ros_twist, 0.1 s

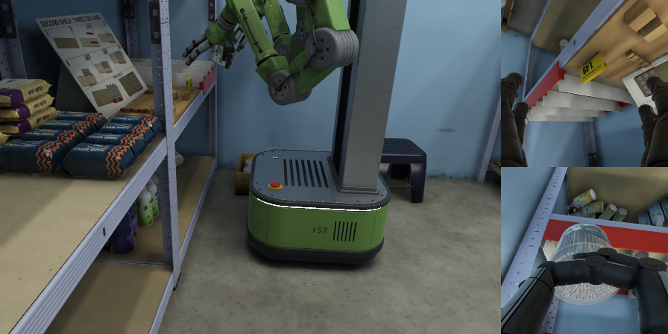R 344 -458 601, 56 -4 -83, -9 99 -11, 0, tips 18 28 96, 18 -2 119, -18 49 147, -18 -49 147. L 392 -85 610, 46 -43 -78, 79 59 13, 126, tips 18 74 147, 18 -74 147, -18 -74 147, -18 74 147. Base. Camera 173 1316 817, 4 -92 -39, -100 -6 3

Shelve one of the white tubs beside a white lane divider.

right_twist: {linear: {x: 0.241, y: 0.068, z: 0.103}, angular: {x: -0.43, y: 0.15, z: 0.53}}
right_gripper: {position: 0.000}
right_thumb: {thumb_x: 0.000, thumb_y: 0.000, thumb_z: 0.000}
right_index: {index_x: 0.000, index_y: 0.000, index_z: 0.000}
right_middle: {middle_x: 0.000, middle_y: 0.000, middle_z: 0.000}
right_ring: {ring_x: 0.000, ring_y: 0.000, ring_z: 0.000}
left_twist: {linear: {x: 0.000, y: 0.000, z: 0.000}, angular: {x: 0.00, y: 0.00, z: 0.00}}
left_gripper: {position: 0.126}
left_thumb: {thumb_x: 0.000, thumb_y: 0.000, thumb_z: 0.000}
left_index: {index_x: 0.000, index_y: 0.000, index_z: 0.000}
left_middle: {middle_x: 0.000, middle_y: 0.000, middle_z: 0.000}
left_ring: {ring_x: 0.000, ring_y: 0.000, ring_z: 0.000}
cmd_vel: {linear: {x: 0.000, y: 0.000}, angular: {z: 0.00}}
